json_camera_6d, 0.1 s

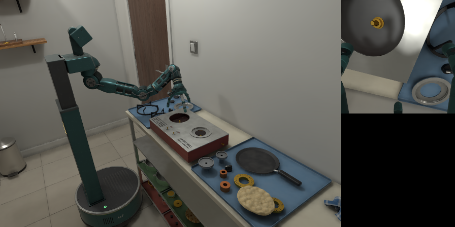R 68 -53 1548, 12 89 44, -28 -39 87, 148, tips 0 -90 150, 77 44 150, -77 44 150. Base. Camera 789, -7 -89 -46
{"arm": {"position": [0.068, -0.053, 1.548], "rotation": [-0.951, 0.232, -0.204, -0.283, -0.394, 0.874], "gripper": 0.148, "thumb": [0.000, -0.090, 0.150], "index": [0.077, 0.044, 0.150], "middle": [-0.077, 0.044, 0.150]}, "base": [0.000, 0.000, 0.000]}

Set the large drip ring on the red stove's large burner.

{"arm": {"position": [0.073, -0.061, 1.565], "rotation": [-0.941, 0.246, -0.233, -0.315, -0.388, 0.866], "gripper": 0.148, "thumb": [0.000, -0.092, 0.149], "index": [0.078, 0.045, 0.150], "middle": [-0.079, 0.046, 0.148]}, "base": [0.000, 0.000, 0.000]}
